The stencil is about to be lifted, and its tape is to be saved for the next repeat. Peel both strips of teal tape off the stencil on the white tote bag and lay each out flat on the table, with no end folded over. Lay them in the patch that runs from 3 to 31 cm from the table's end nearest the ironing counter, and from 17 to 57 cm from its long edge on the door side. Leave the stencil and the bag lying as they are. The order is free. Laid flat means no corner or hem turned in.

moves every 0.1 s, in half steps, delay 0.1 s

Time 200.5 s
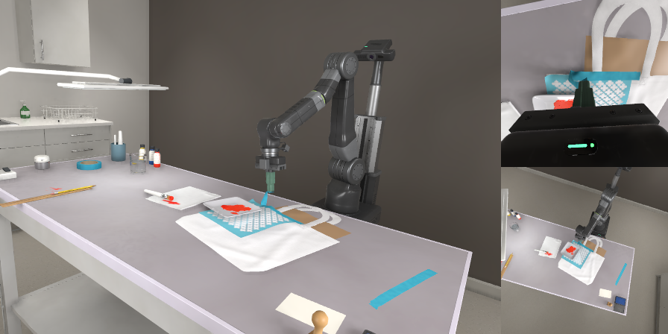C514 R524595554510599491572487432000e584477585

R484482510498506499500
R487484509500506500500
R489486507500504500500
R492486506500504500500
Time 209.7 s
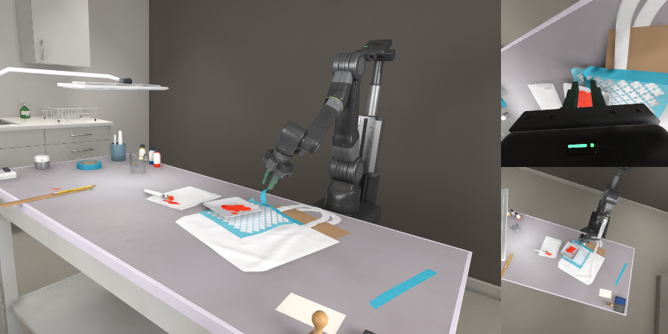C514 R522592555471591531562542434022e591477579

hold
R494498513492500493500
R484496524484502485500
R480496532481504482500
R481494530481502480500
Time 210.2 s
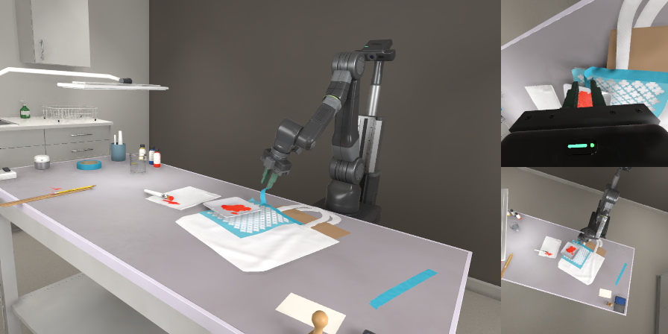C514 R519591558478595524564532431022e590476583

R481494530481502482500
R480494532480502483500
R480496532482502484500
R482496532486502485500
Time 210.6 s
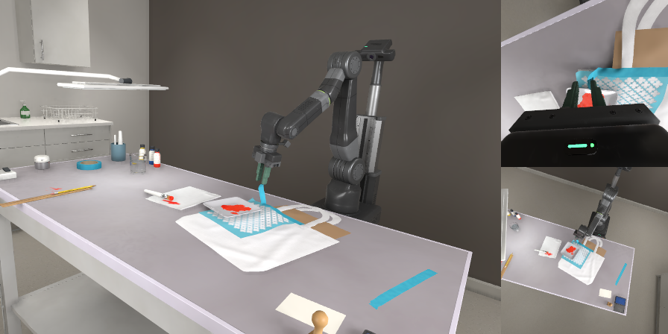C514 R515590565491599509566513426022e587476587

R485492529489502488500
R486486525490502491500
R492480519
R497480510499500498500
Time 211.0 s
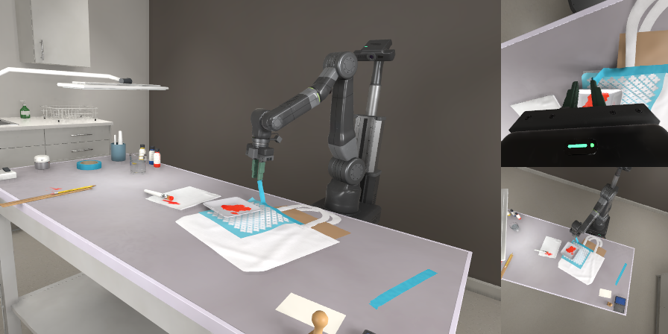C514 R512589570499600501566502425022e585476589

R499486504
R501494502
R502498501
hold
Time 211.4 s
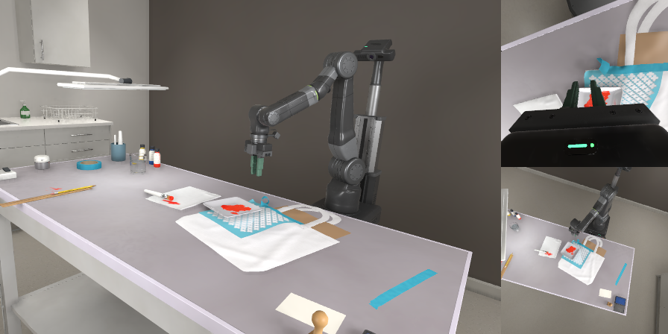C514 R511586571500600500566500425022e586476590

hold
hold
hold
hold
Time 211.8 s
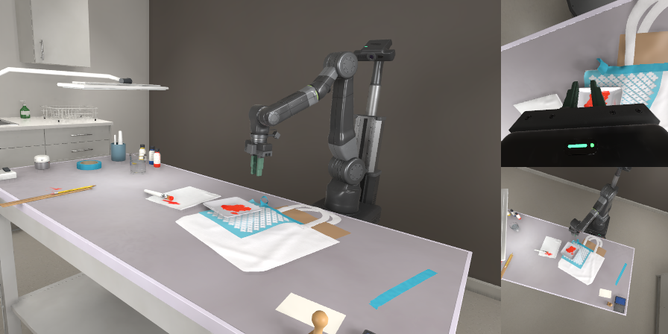C514 R511586571500600501566500425022e586476590

hold
hold
hold
hold
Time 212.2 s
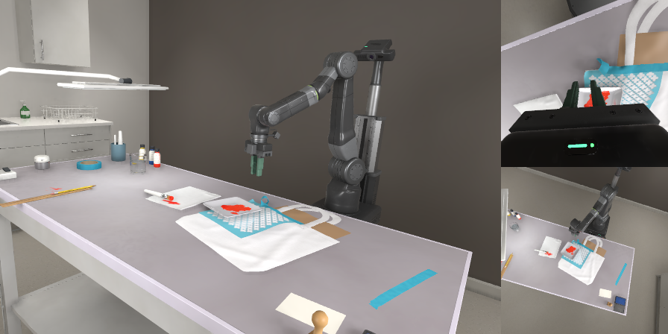C514 R511586571500600501566500425022e586476590

R488478505500500500540
R472454510502500501540
R449442524506500506540
R430446539515498511540
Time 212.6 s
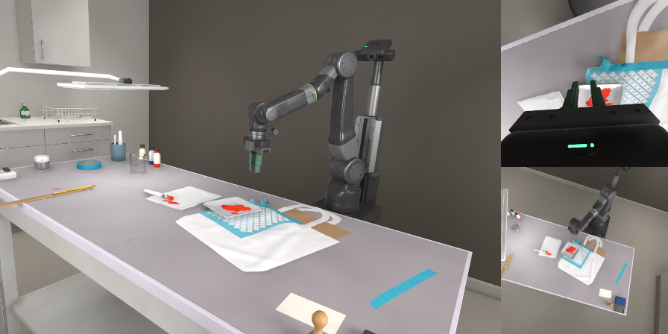C514 R507580573499600502566502425026e585476591

R424466552524496516540
R424488556530494519540
R426496557532494520533
R426496557533494521500
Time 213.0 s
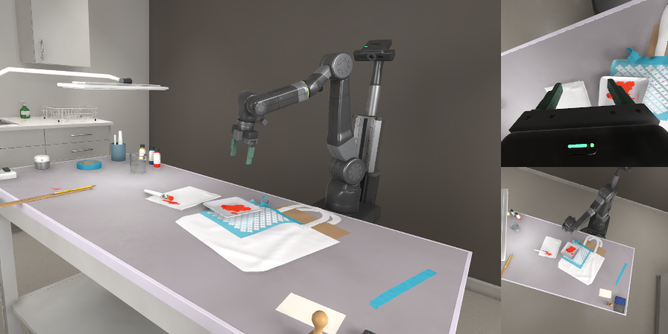C514 R491574584488597519567522429107e578478590

R429496556533492521500
R429494556534490519500
R429492554534488519500
R430490552534488519500
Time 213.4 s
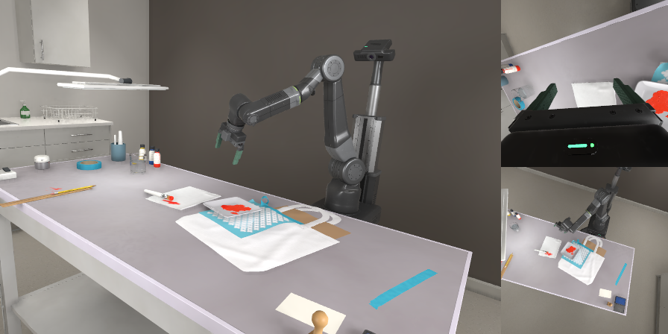C514 R475573597474588541567547442110e570481588

R432488551533486516500
R433488549533486514500
R434490547533486514500
R434490545536484513500
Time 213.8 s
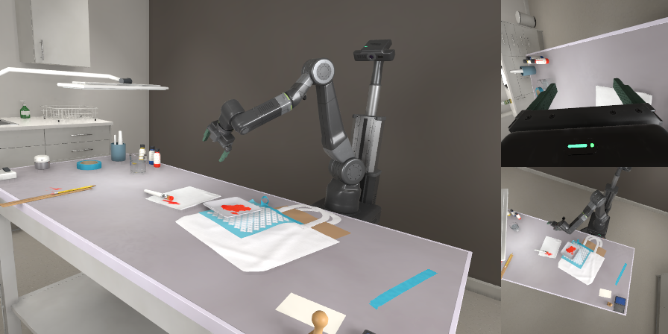C514 R462571607463574556566563459110e563484588

R435490541534482510500
R436490537534482510500
R437492535533482508500
R438492533534480506500
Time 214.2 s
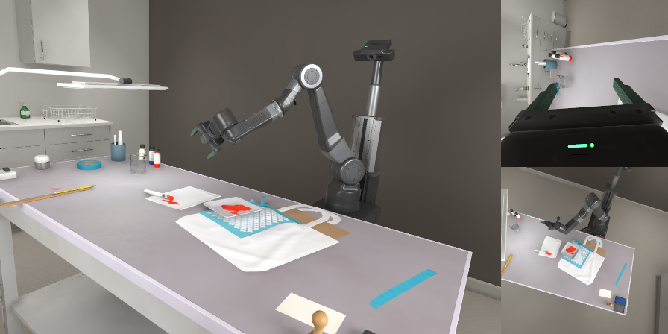C514 R446569617450553568564576488110e551491590

R440494532534480506500
R441496530534480504500
R441500528533478502500
R442500526532478499500
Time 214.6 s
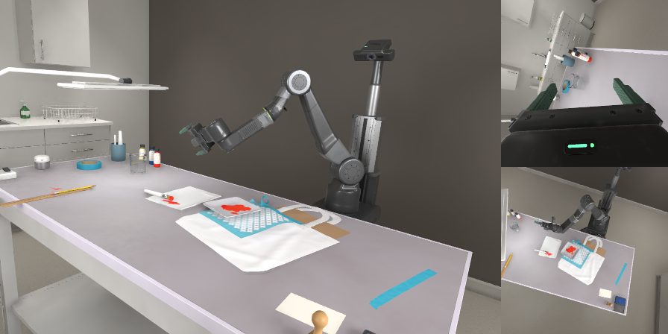C514 R432568624439535571562577516110e541497594

R444504525532480499500
R446506521532478497500
R447510522533478495500
R450512520531478495500
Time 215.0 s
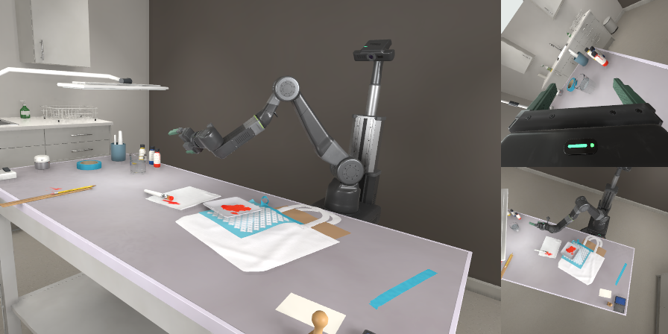C514 R420569629429520567560568543110e533504600

R451518518531478493500
R452518519530478490500
R454522520530480490500
R456526520531480488500
